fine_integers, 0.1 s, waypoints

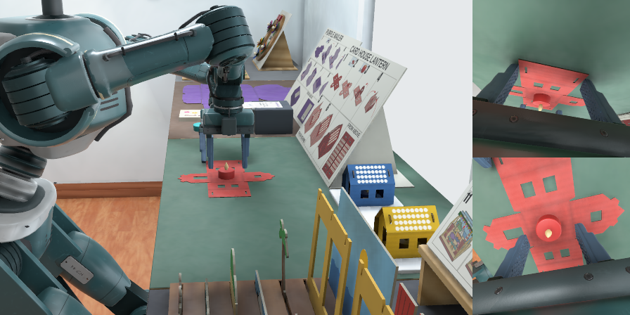R 364 111 38, -1 0 -100, 100 0 -1, 66. L 361 221 16, 0 -55 -84, 100 1 0, 89. Base. Camera 295 -1165 462, 7 95 -31, 100 -7 0
36386,11086,3803,-22135,-22184,92,6576,36094,22081,1550,18836,18997,-5607,8916,0,0,0

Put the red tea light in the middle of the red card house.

39418,11063,6355,-22212,-22219,-23,6576,36030,22080,2204,18875,19048,-5514,8694,-44,45,6
